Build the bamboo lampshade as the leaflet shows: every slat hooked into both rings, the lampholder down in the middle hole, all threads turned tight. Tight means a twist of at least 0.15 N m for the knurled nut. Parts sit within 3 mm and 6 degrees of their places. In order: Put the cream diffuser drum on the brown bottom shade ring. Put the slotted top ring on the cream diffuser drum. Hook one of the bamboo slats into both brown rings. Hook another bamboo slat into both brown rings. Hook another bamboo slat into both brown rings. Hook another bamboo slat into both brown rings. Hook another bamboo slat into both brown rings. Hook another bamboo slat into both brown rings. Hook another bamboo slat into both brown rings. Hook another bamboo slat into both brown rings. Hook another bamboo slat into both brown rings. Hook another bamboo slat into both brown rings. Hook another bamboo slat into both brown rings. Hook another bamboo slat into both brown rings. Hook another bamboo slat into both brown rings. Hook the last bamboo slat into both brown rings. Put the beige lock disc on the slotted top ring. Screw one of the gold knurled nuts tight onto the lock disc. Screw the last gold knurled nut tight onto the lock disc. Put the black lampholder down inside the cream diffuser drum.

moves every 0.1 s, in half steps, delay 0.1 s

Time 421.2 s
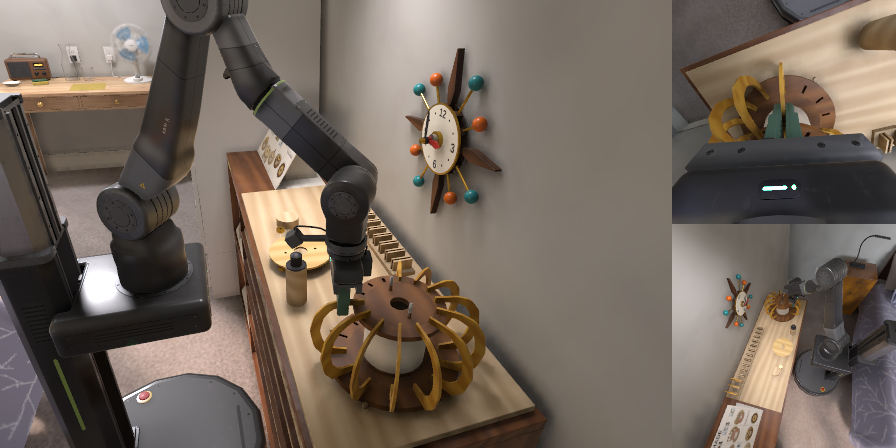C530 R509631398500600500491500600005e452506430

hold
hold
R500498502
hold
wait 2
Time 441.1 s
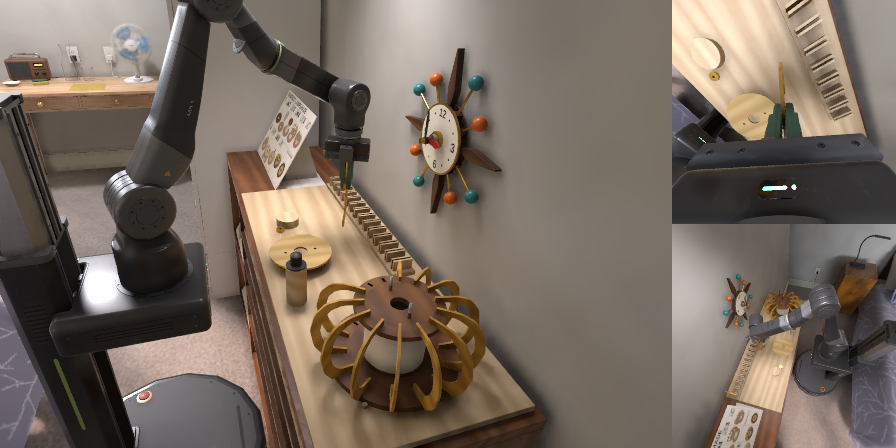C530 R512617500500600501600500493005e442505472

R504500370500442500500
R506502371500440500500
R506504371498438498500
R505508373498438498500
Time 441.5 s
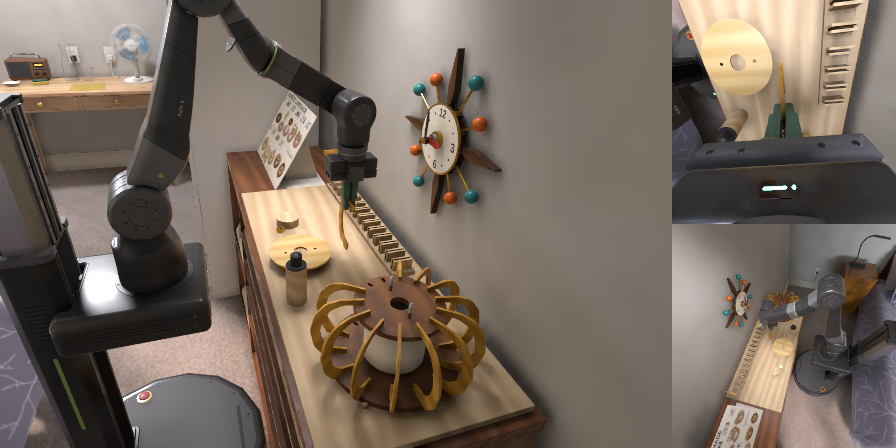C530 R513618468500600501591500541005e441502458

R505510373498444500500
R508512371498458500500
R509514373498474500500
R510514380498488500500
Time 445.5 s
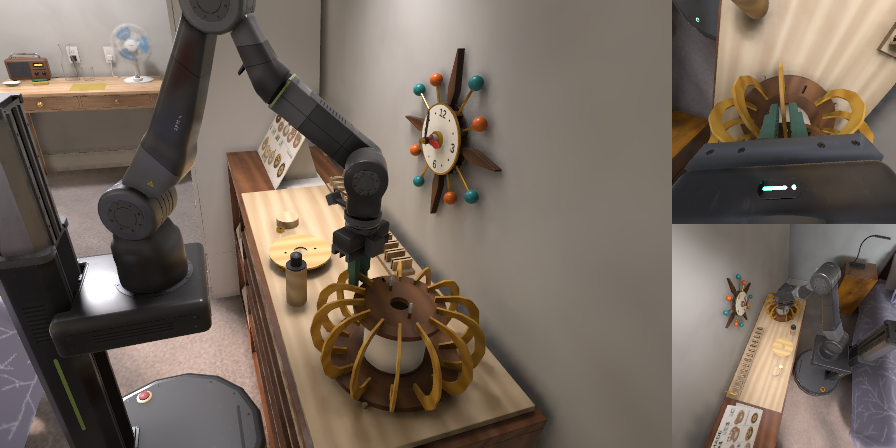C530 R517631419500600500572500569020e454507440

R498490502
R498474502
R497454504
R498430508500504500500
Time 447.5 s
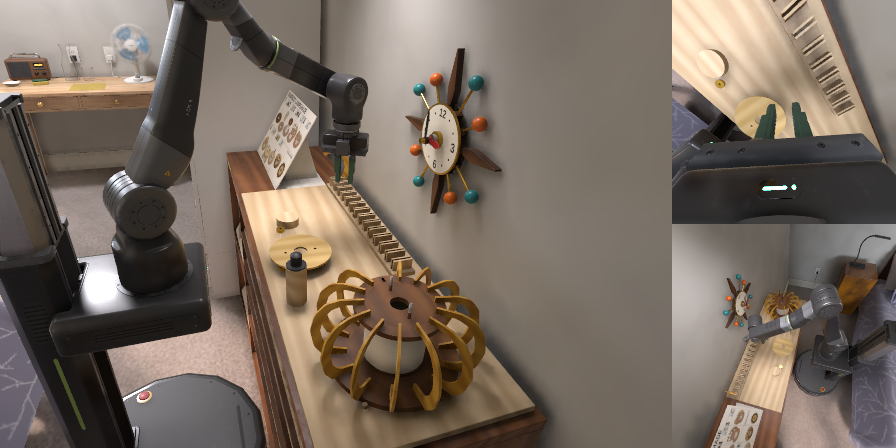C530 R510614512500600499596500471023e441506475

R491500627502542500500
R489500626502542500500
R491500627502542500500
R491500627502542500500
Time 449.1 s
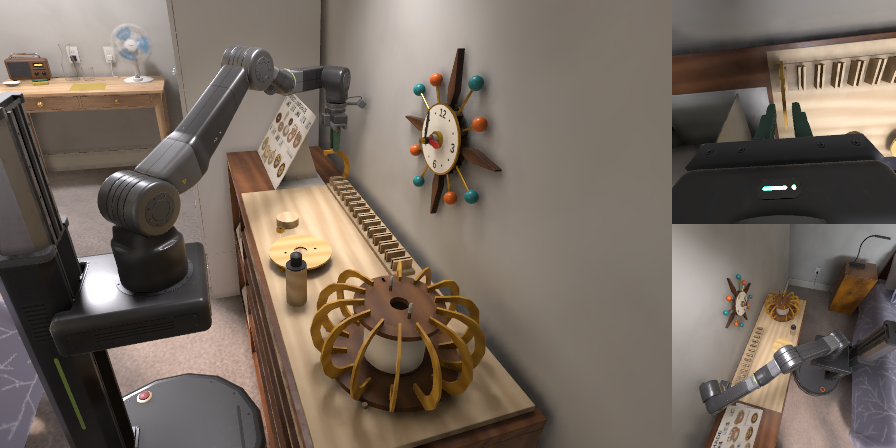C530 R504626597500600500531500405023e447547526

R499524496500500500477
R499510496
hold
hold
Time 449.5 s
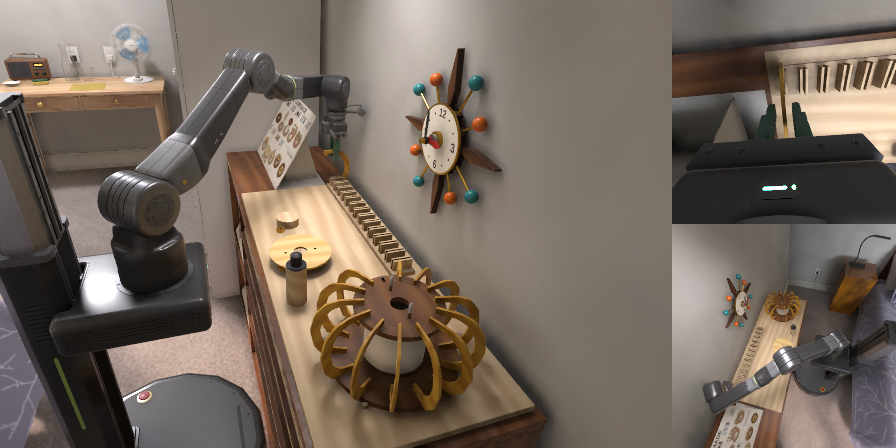C530 R504631597500600500531500405019e448549527

hold
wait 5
R499496496
hold
hold
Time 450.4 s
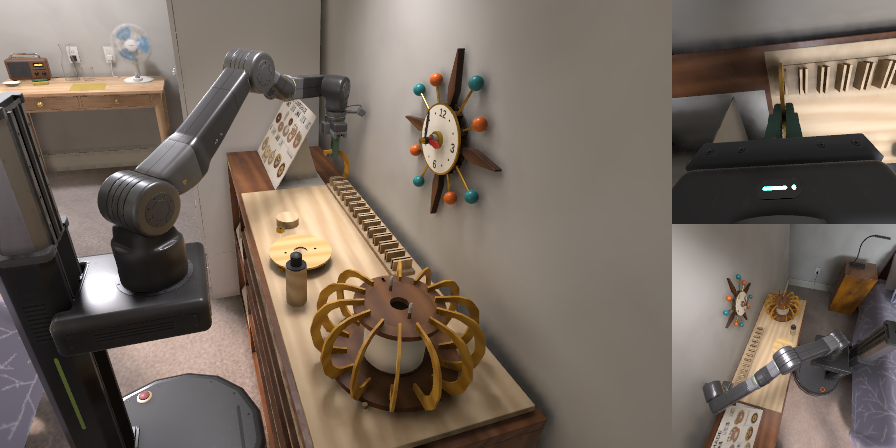C530 R504631597500600500531500405005e448549526

hold
R499478496
R499458496
R499442494
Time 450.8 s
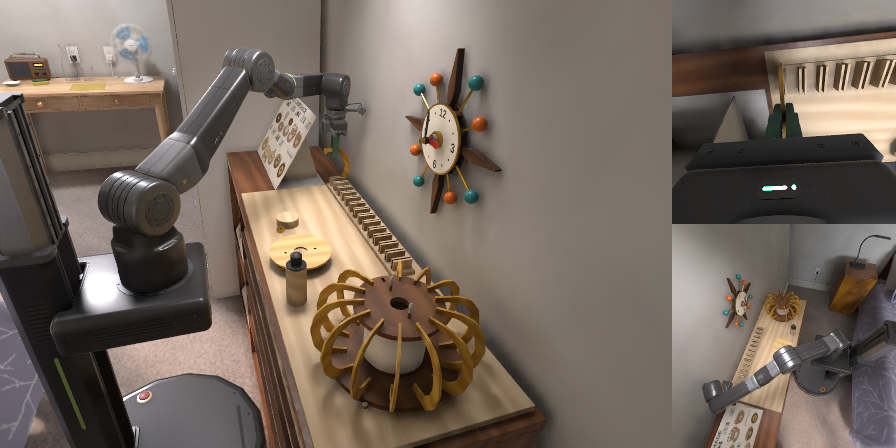C530 R504627596500600500531500405005e448548526

R500442490500498500500
R502458468500492500500
R506478440500486500500
R510490408500478500500
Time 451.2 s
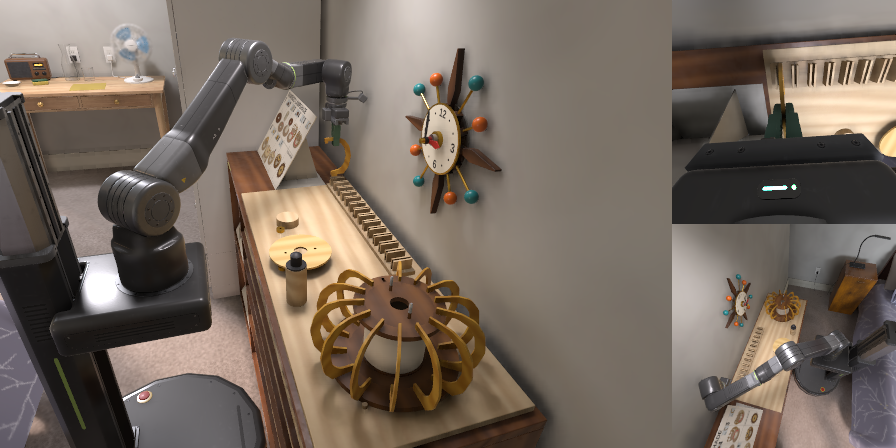C530 R505618590500600500536500407005e447540520

R513496386500474500500
R515496375500472500500
R514496372500470500500
R513498374500470500500
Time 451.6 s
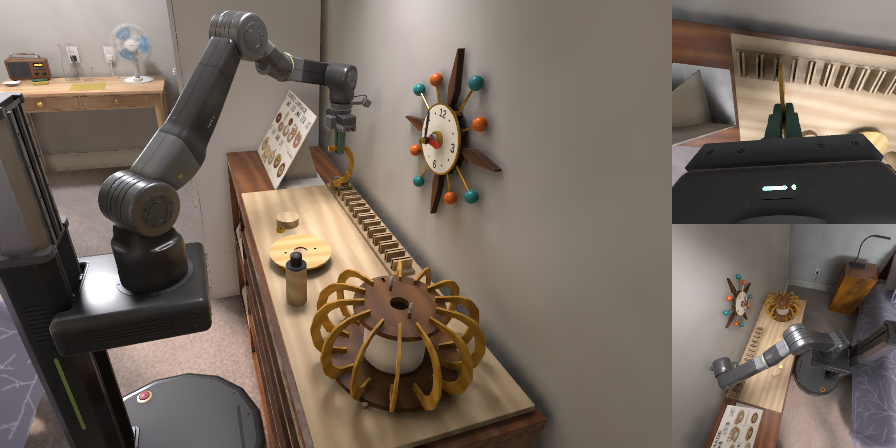C530 R508618568500600500552500415005e447527508

R515498375498470500500
R515498375498470500500
R515496375498470500500
R515496375500470500500
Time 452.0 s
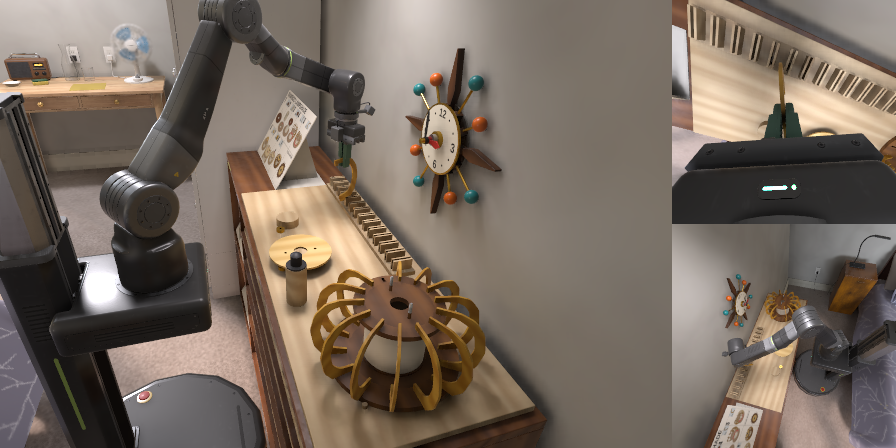C530 R512618541500600500570500429005e446516493

R515498375500470500500
R515498375498470500500
R515498375498470500500
R515498376498468500500
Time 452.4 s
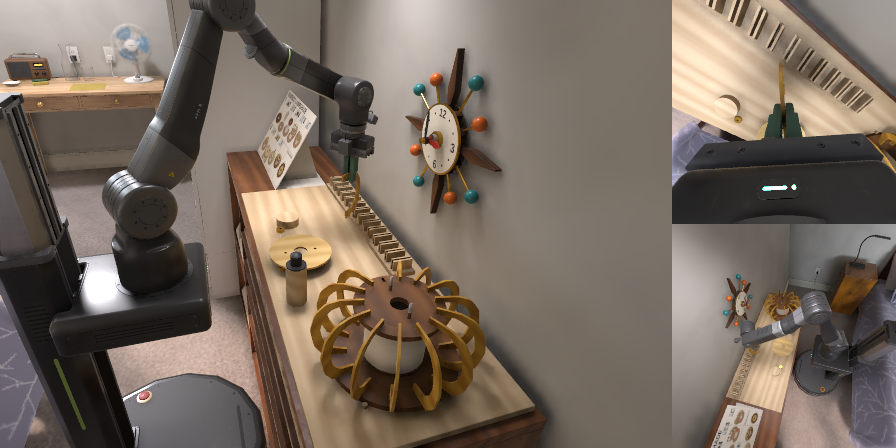C530 R516618514500600500585500447005e446509479

R515500376500468500500
R515500376500468500500
R515500375498466500500
R515498375498464500500
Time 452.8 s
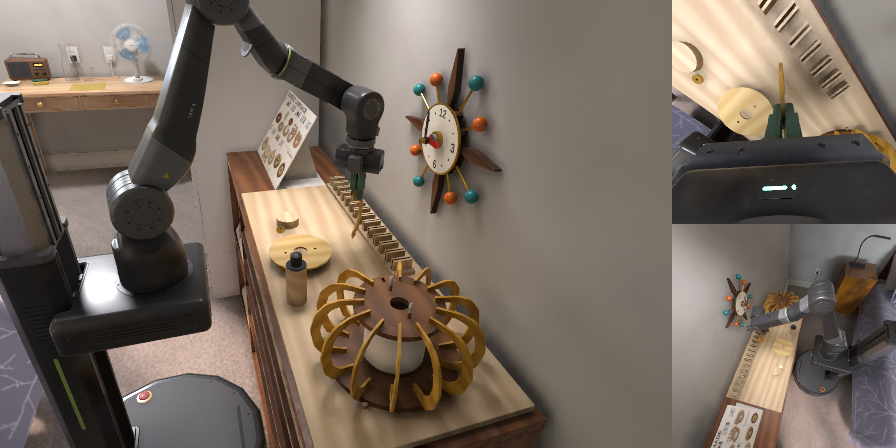C530 R519618487500600501595501469005e446506468

R515500375498464500500
R517504377498462498500
R517506377498458498500
R517508377498460500500
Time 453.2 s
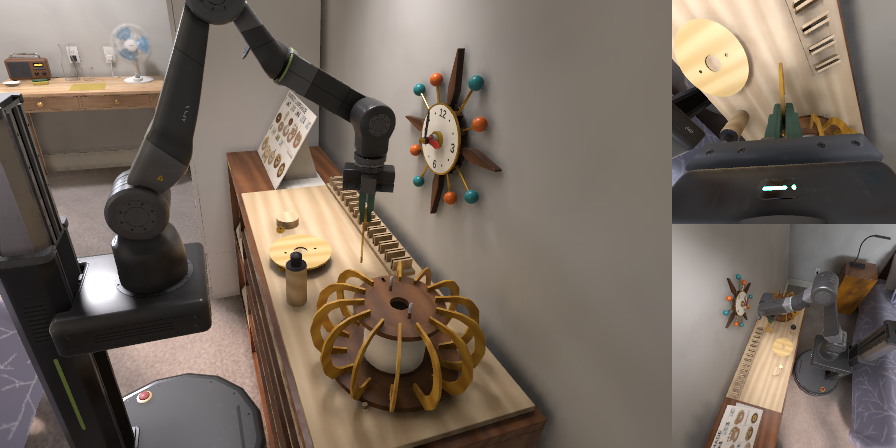C530 R523619460500600500600500497005e448505457

R514512378500464500500
R512514388500470500500
R509514404498474500500
R506514428498480500500
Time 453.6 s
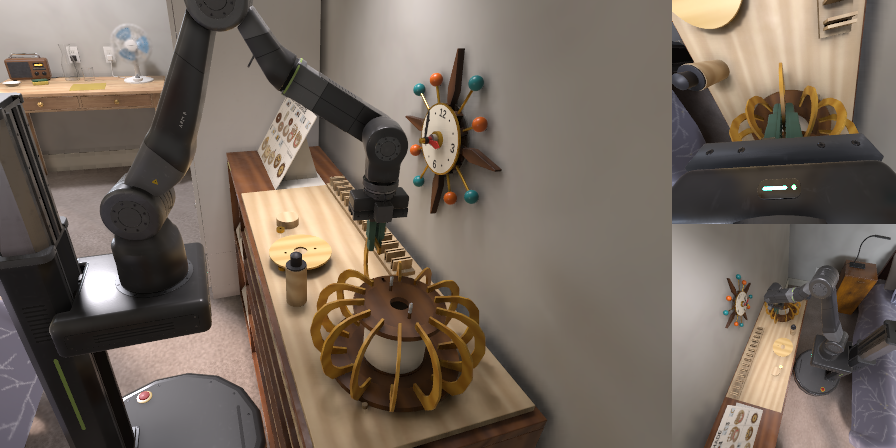C530 R526622435500600501597500522005e453506447

R504516450498488500500
R501520474498494500500
R498520491
R498512500
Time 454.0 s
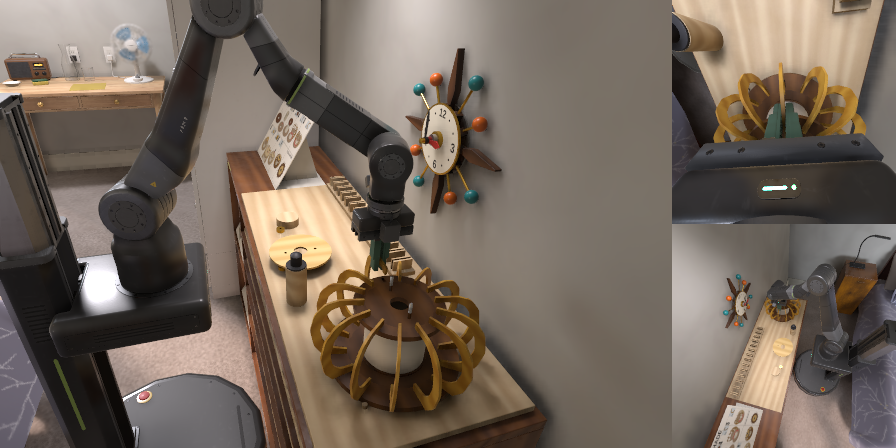C530 R527627425500600500595500531005e458509443

hold
hold
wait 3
R495498503
hold
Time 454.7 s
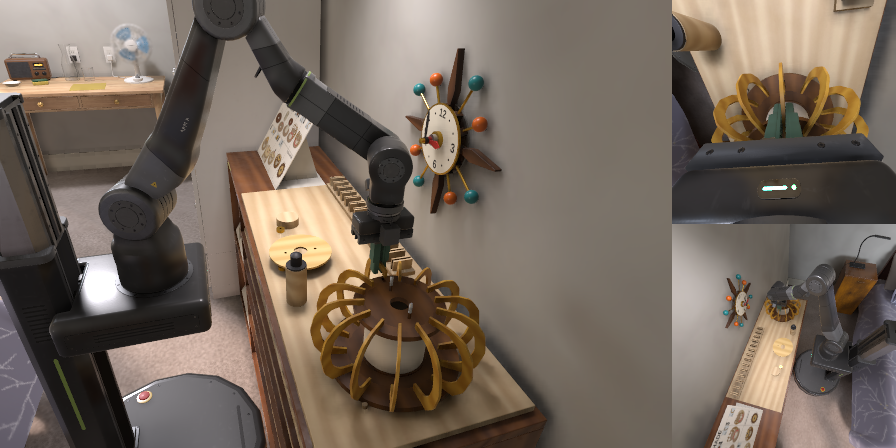C530 R527627425500600500595500530005e458509443

hold
hold
R498500502
R498502502
R498506502
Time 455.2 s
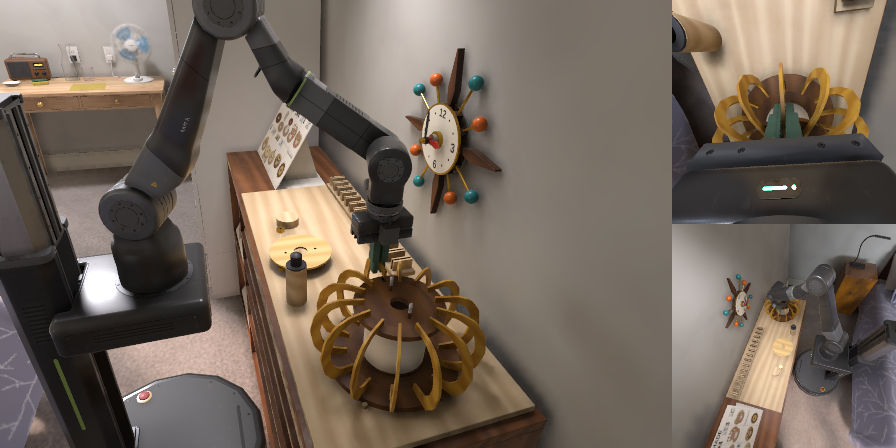C530 R527627425500600500595500530005e458509443

R498508500
R498508500
R498508502
R498510502
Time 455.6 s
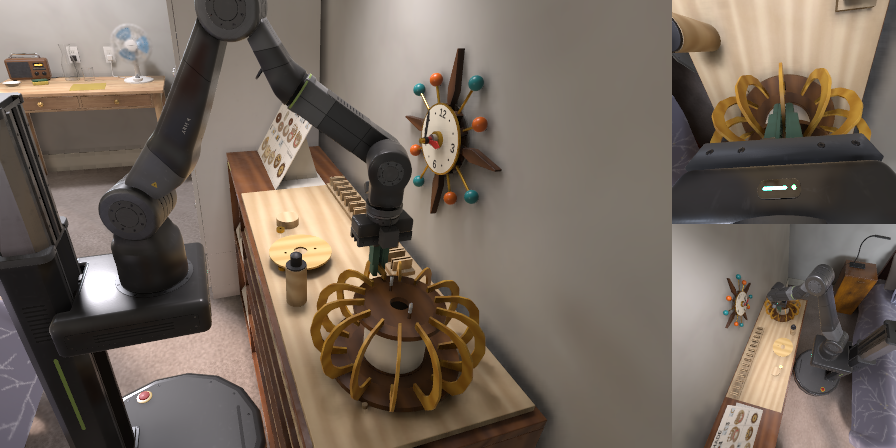C530 R527629425500600500595500530005e459509443

R498498500
hold
hold
hold
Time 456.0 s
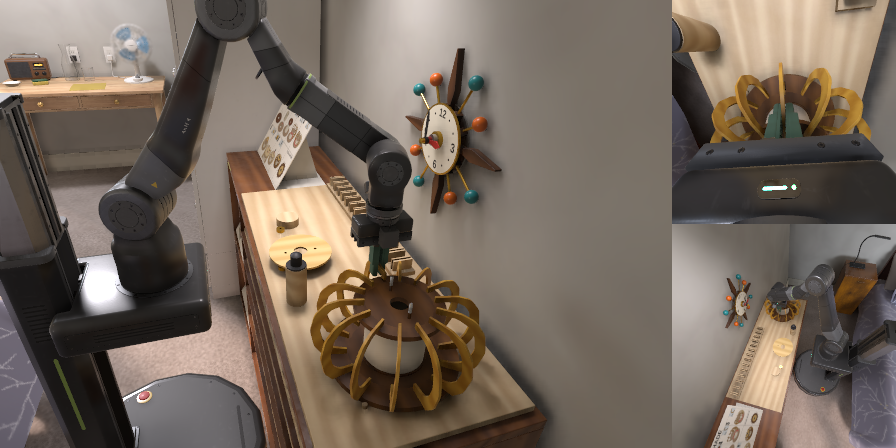C530 R527629425500600500595500530005e459509443

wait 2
R497484504
R497466505
R493444513
R492430519
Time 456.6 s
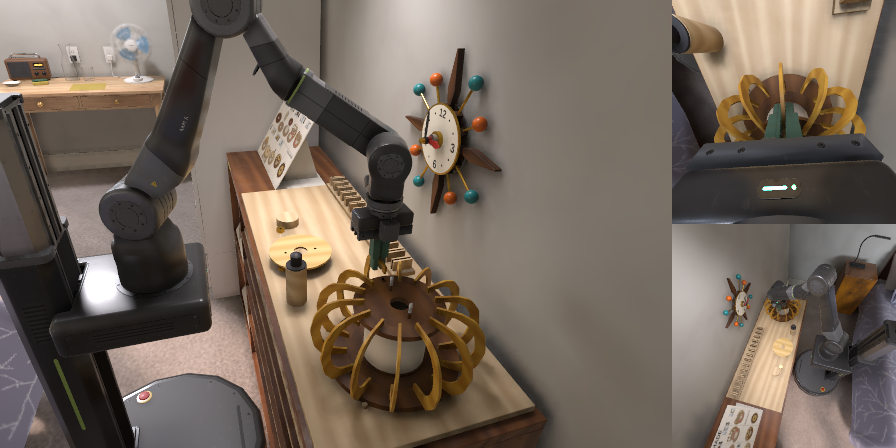C530 R527624426500600500595500530005e457508443

R491428523
R492438519
R493456513
R494474507
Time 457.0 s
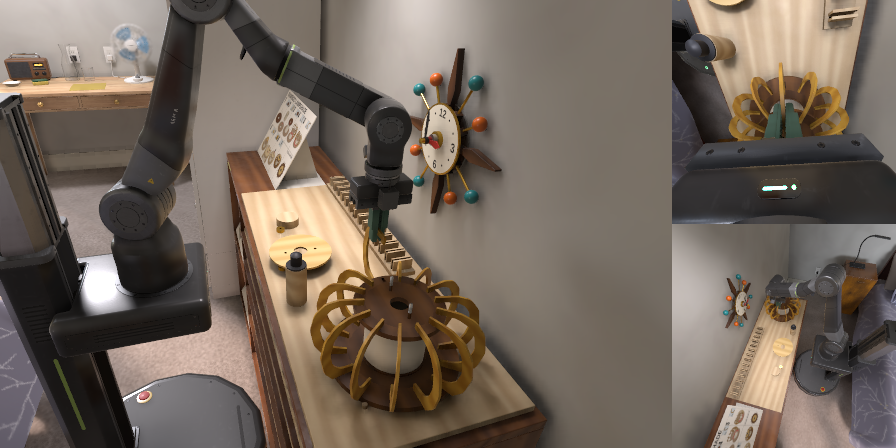C530 R525609430500600500595500530005e447503445

R497488504
hold
hold
hold
R499514496
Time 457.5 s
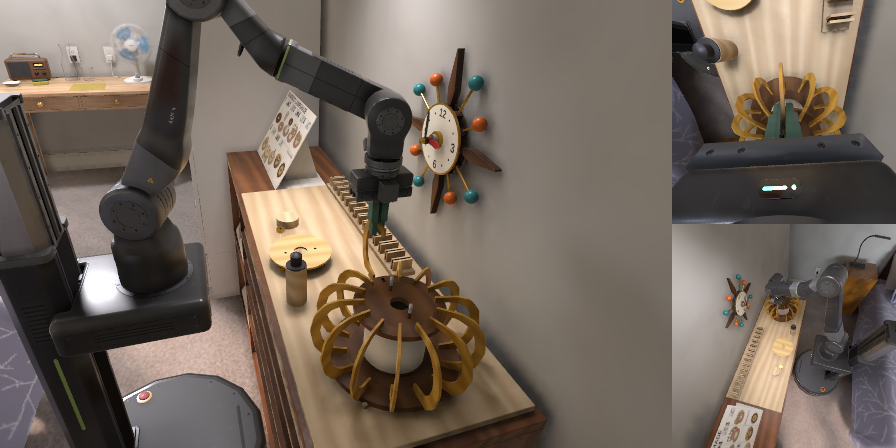C530 R525608431500600500595500530005e446503445

R500530488
R504550480
R507562477
R506562481
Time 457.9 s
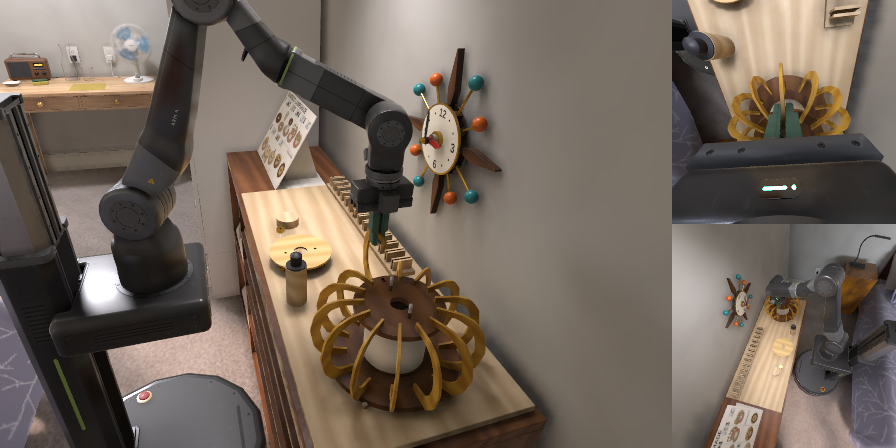C530 R526616428499600500595501531005e453506443

R502550488500500498500
R497534495
R496522499
R498510502
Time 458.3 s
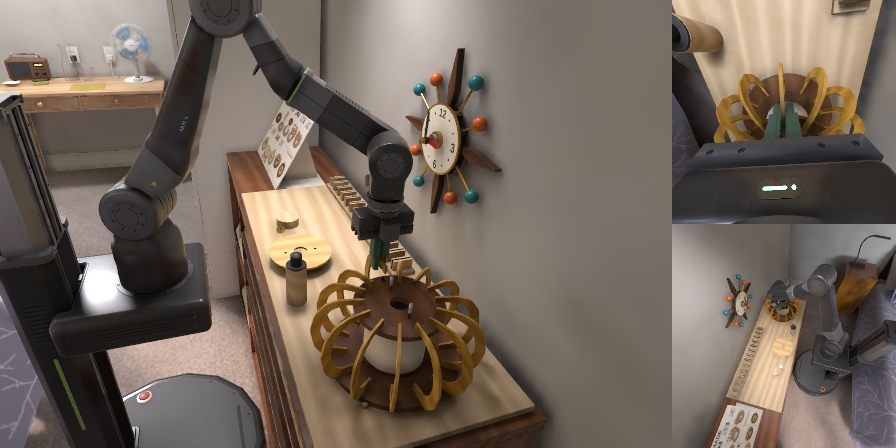C530 R527626425500600500595500531005e458509443

hold
hold
R498498500
R498502500
R498504502
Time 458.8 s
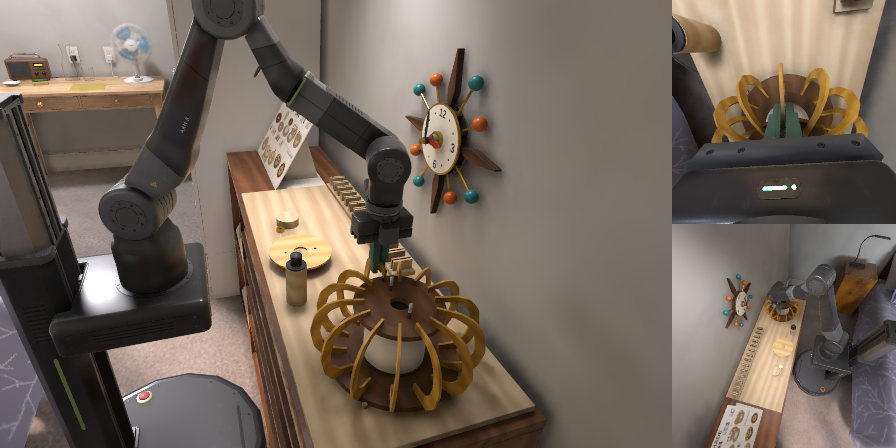C530 R527627426500600500595500531005e458509443

R498506502
R498506502
R498508500
R498508500
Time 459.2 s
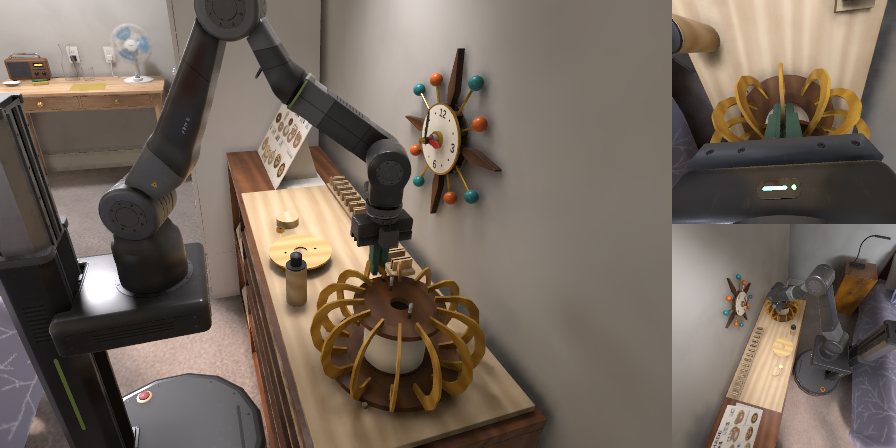C530 R527629426500600500595500530005e459509443

R498508502
R496506501
R496506501
R498504500
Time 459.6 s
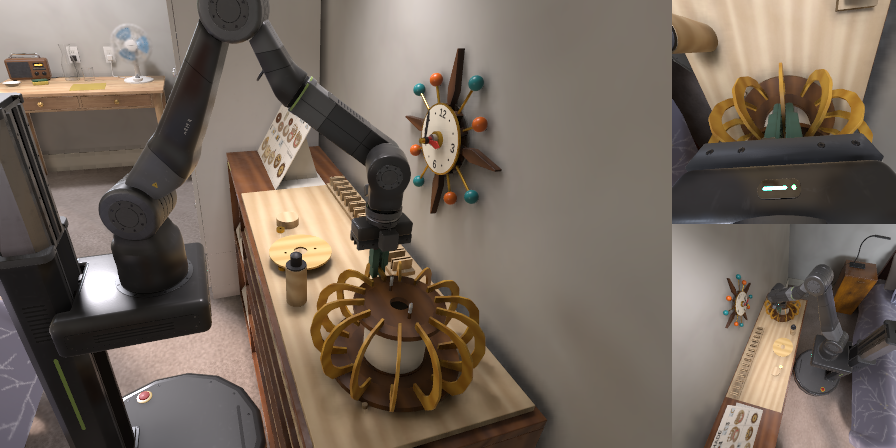C530 R527631426500600500595500530005e460510443

hold
hold
R498498500
hold
hold
hold
R498498502500500500515
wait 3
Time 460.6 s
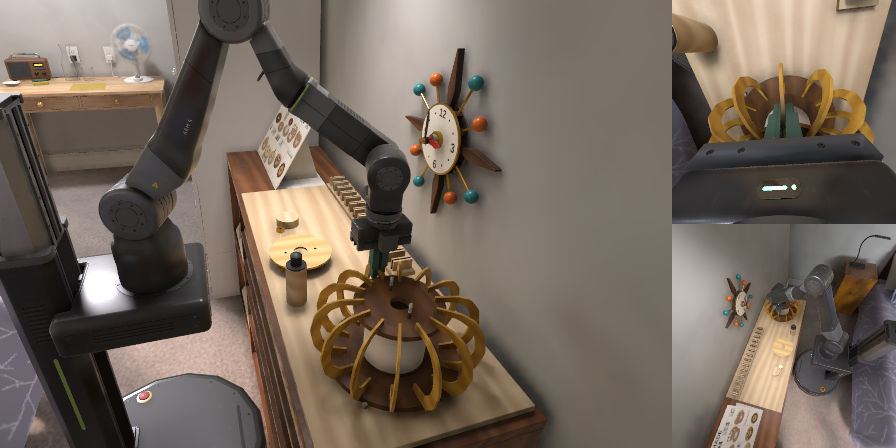C530 R527631426500600500595500530005e460510443

hold
hold
hold
R498484502
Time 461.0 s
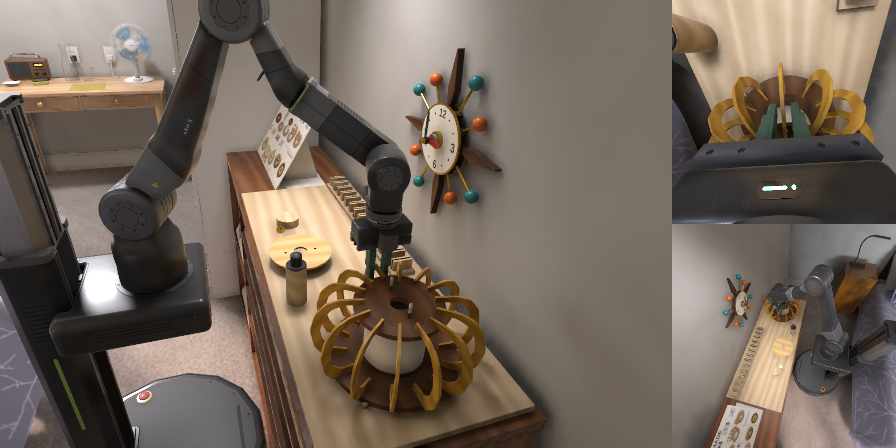C530 R527631426500600500595500531020e460510443

R498466502500500500540
R495450503500502500540
R493446507500504500540
R483462523500514500522
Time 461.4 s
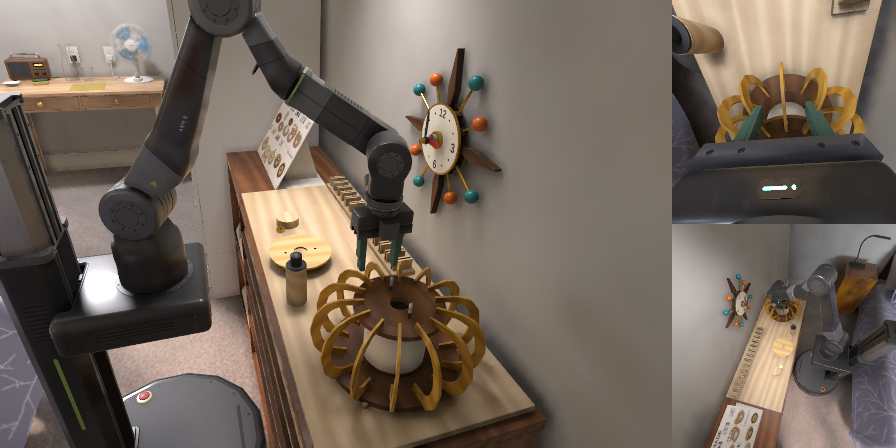C530 R527623426500600500596500529070e457508443

R469486545500528500500
R451504570500546500500
R435516591500560500500
R426526601500566500500
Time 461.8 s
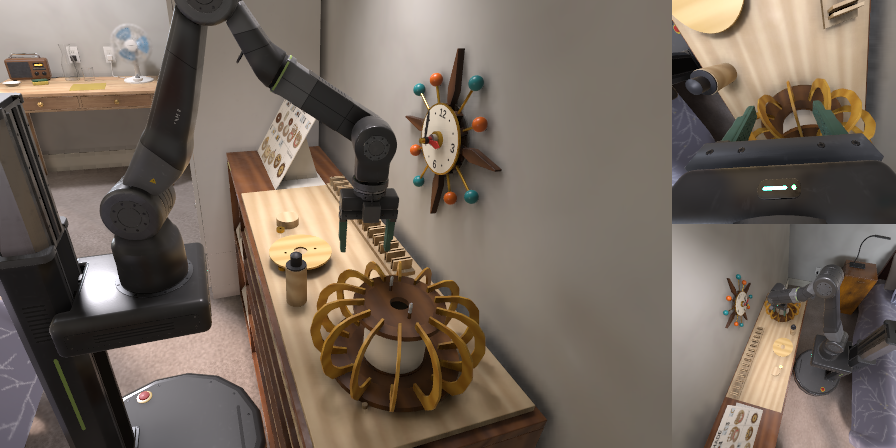C530 R519621438500600500600500503082e449504447

R424534601500568500500
R425544597502568500500
R428550592502564500500
R437552579502556500500
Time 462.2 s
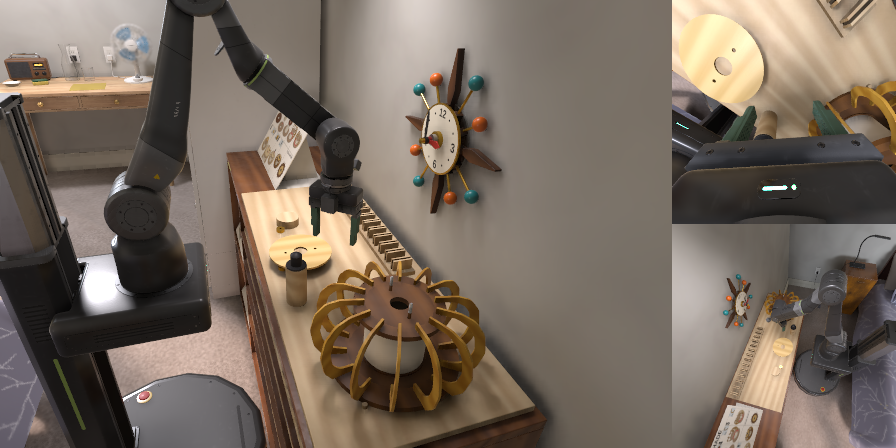C530 R501631461500600500586500450082e441502457

R448548565502546500500
R462546545502532500500
R474546527500520500500
R487540514500510500500
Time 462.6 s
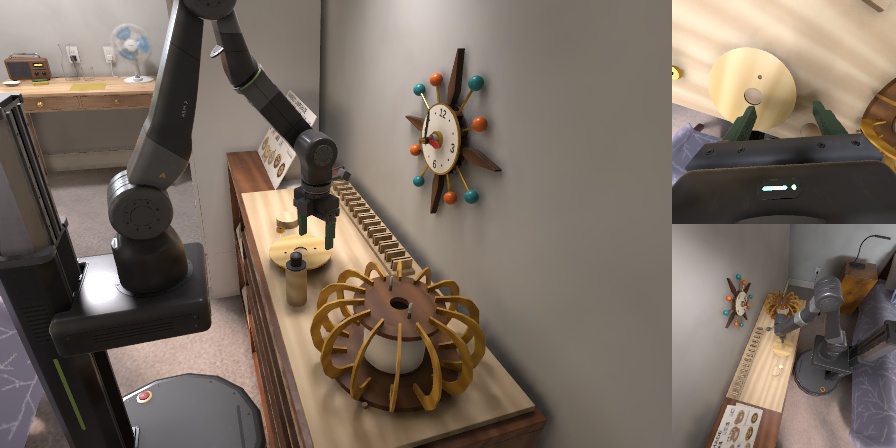C530 R493640472500600500572500430082e443503463

R495532505502504500500
R498518500
R498506498
hold
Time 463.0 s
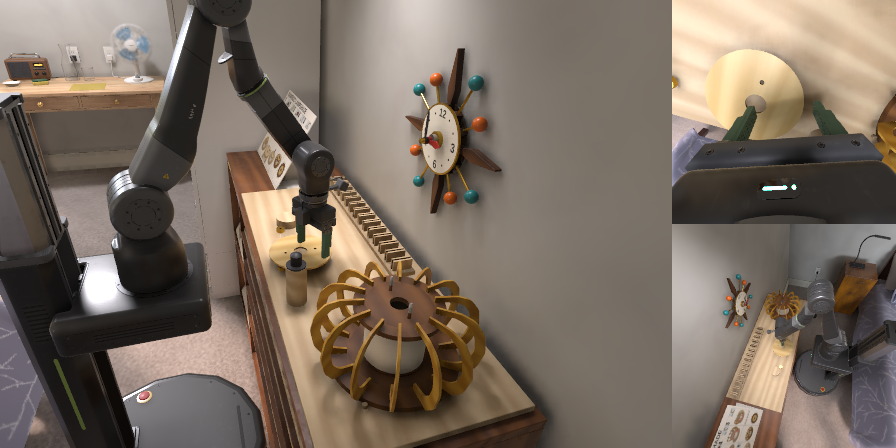C530 R492646473500600500569500428082e447506467

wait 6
R500500500
hold
hold
hold
R498510498
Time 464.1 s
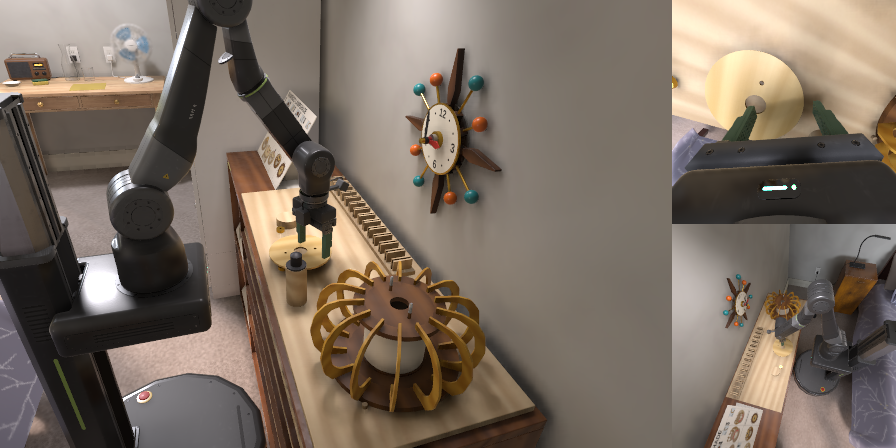C530 R492646473500600500569500428082e448506467

R498520498
R498528500
R498530500
R496524499
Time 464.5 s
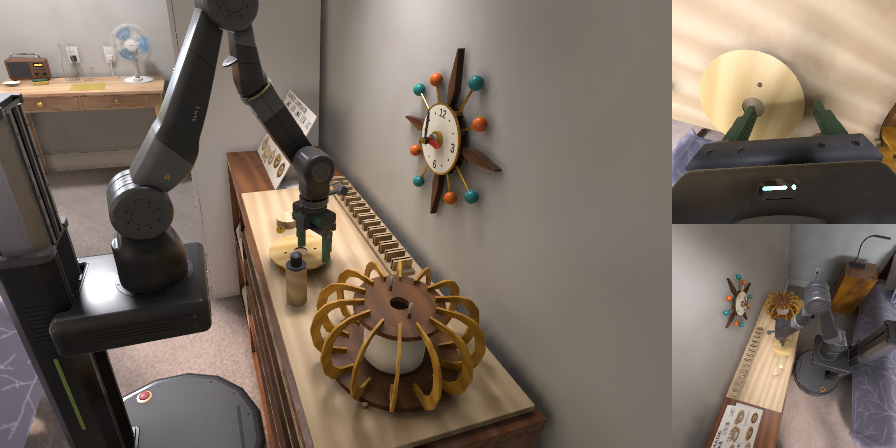C530 R492650473500600500569500428082e451508469

R498516500
R498508500
hold
hold
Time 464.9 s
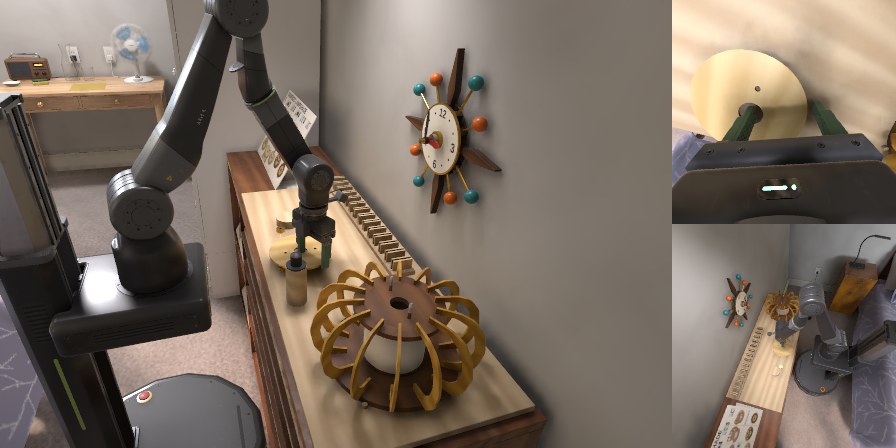C530 R492654473500600500569500428082e455511471

R498498498500500500460
R498500498500500500460
R498500500500500500460
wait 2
R500498498500500500460
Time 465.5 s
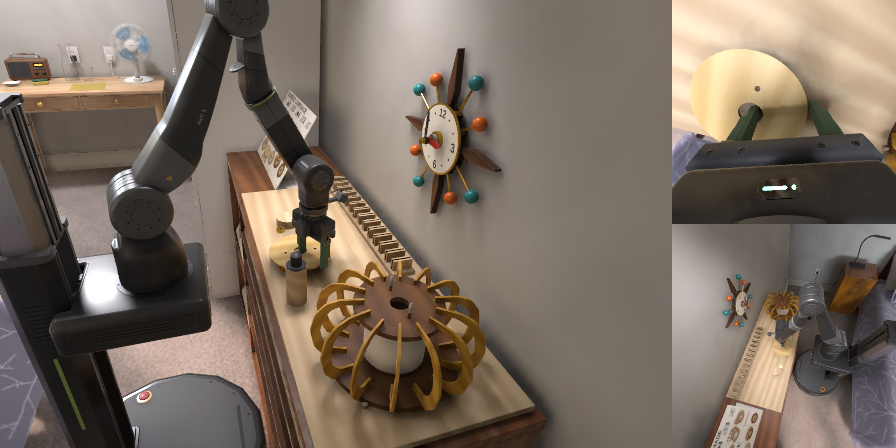C530 R492654473500600500569500428066e455511471

R498498498500500500490
R500498500500500500490
R498498500500500500490
R498500500
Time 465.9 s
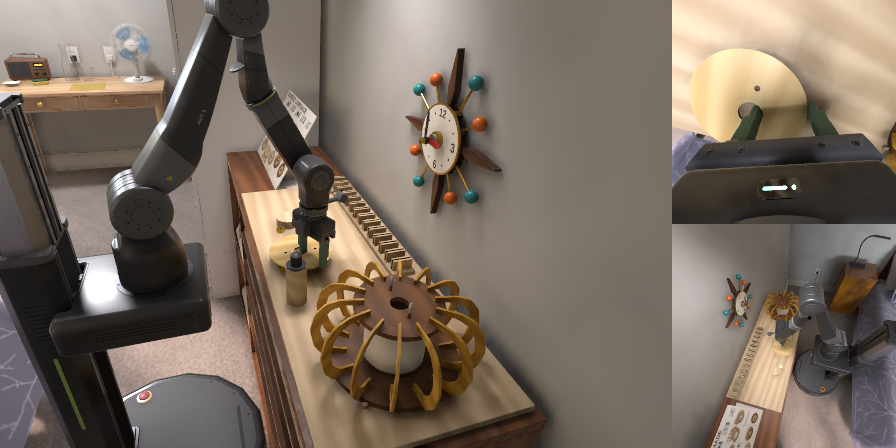C530 R492654473500600500569500428066e455511471

hold
hold
hold
R498478500
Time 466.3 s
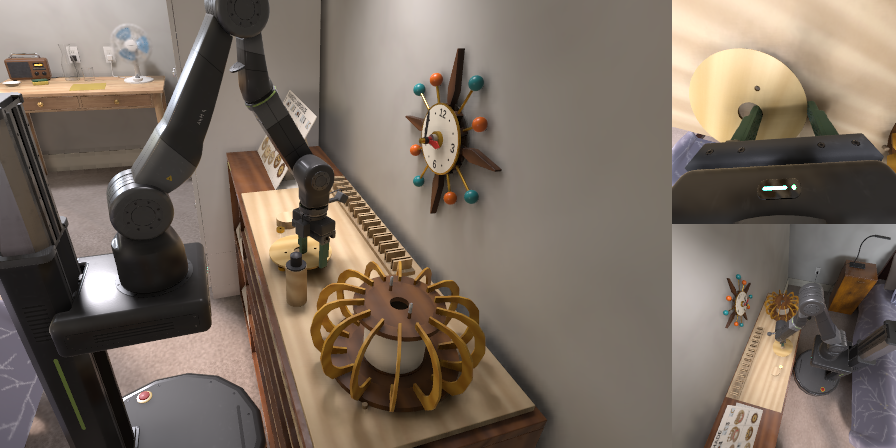C530 R492654473500600500569501428065e455511471

R498456498
R500440492500504500500
R506430483500508500500
R514418462500520500500
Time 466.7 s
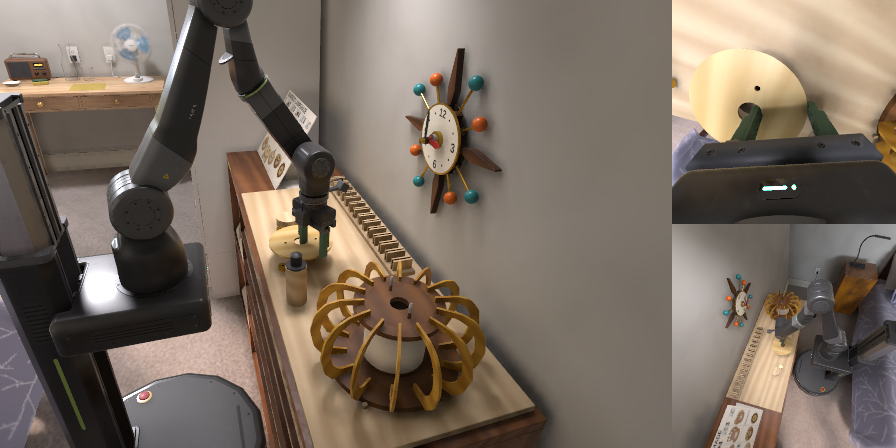C530 R492645472500600500568500426065e448507467

R522410439500534500500
R531416418500544500500
R537426406500552500500
R543440397498556500500
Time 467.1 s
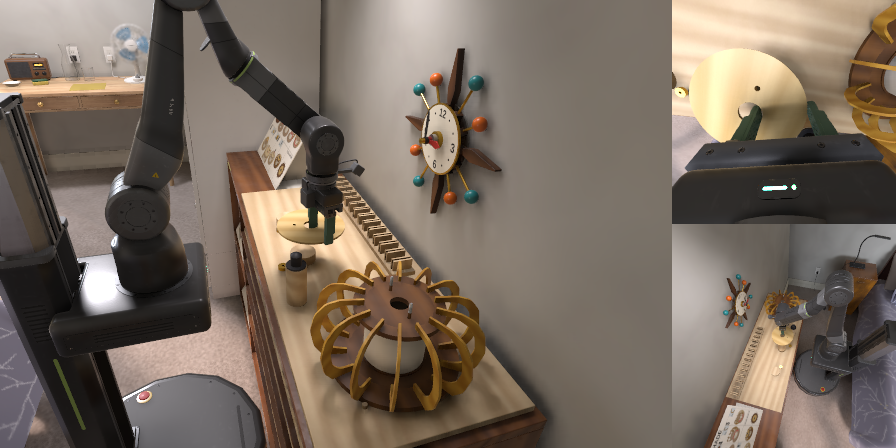C530 R498627457500600501546501411065e436500455

R544450393498560502500
R547458389500562502500
R547466387500562500500
R548474385498564500500
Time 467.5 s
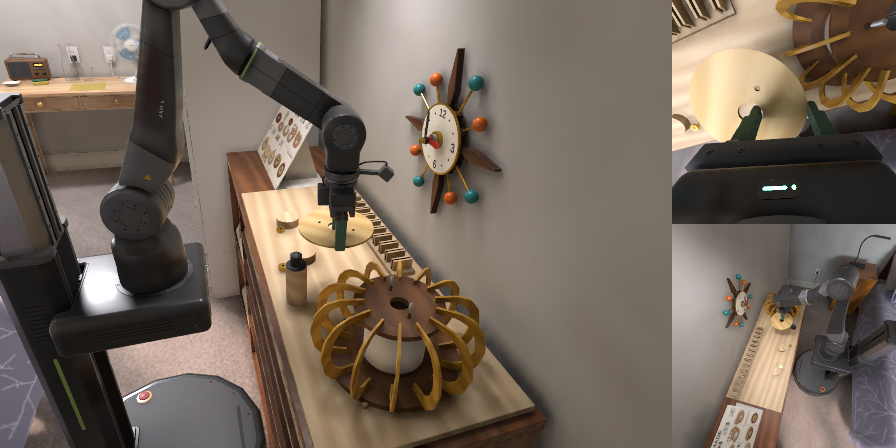C530 R508616434500600501503501400065e436499446

R550478384498564500500
R550482384498564500500
R549486388498564500500
R543490398500556500500
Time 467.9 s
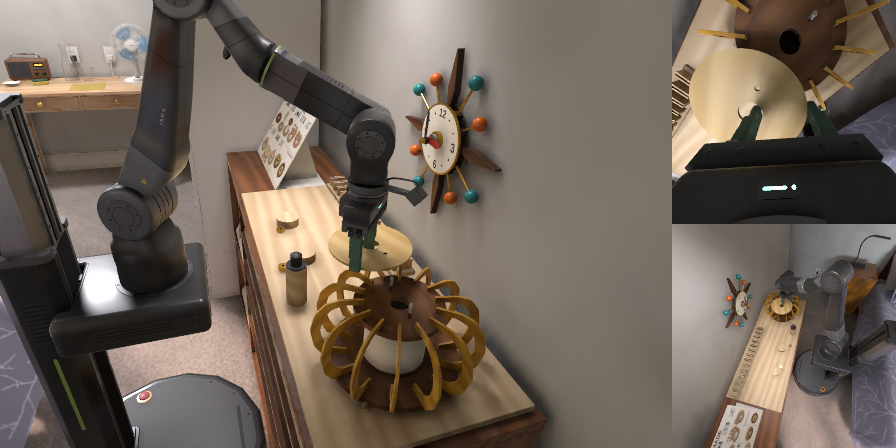C530 R519611409500600501456501410065e444502438

R535496415500546500500
R524512440498534500500
R515526464498522500500
R507530485
